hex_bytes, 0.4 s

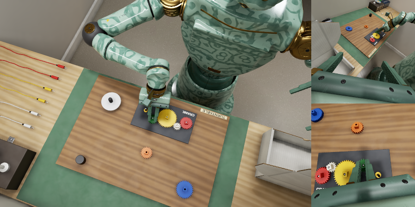R -2 896 289, -8 85 -51, -99 0 16, 13. L 454 687 251, -76 63 -15, -22 -4 97, 110. Base. Camera 1739, 1 93 36, 100 -1 0

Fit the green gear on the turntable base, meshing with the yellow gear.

8077FB800801807800BF2800800800800800800000800800800
